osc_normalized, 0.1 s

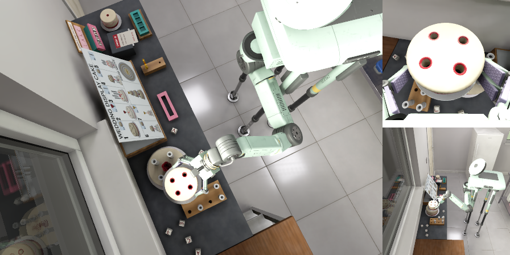R 628 427 254, 66 25 -71, 36 -93 0, 119. Base. Camera 610 451 1287, -5 -21 -98, -97 25 0

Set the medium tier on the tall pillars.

[0.073, -0.123, 0.019, 0.000, 0.000, 0.000, -0.73, 0.000, 0.000, 0.000]
